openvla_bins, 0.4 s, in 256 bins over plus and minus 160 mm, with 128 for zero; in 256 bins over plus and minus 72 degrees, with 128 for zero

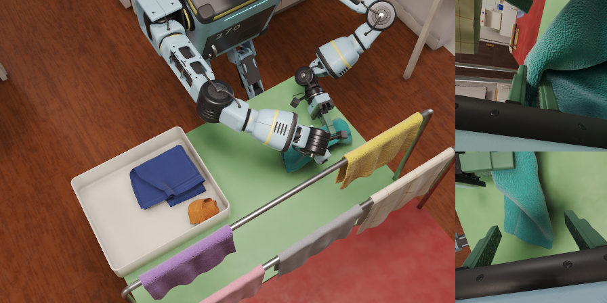R 277 -15 1672, 13 6 99, 51 85 -12, 93. L 346 -64 1728, 36 90 -23, -8 28 96, 14. Base. Camera 2372, -4 -49 -87

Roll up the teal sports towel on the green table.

136 135 154 141 121 131 215 128 128 128 128 128 128 23 128 128 128
